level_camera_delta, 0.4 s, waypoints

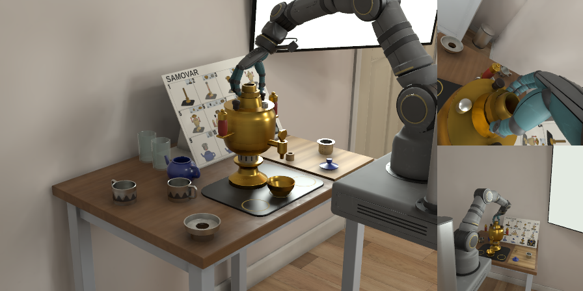R 79 456 1660, 1 100 0, -95 1 -32, 50, tips 13 8 105, 21 71 105, 6 71 105. Base. Camera 730, 0 35 94, 100 1 0

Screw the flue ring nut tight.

R501499500501602500485t500517498i499490499m500489498 B500500500
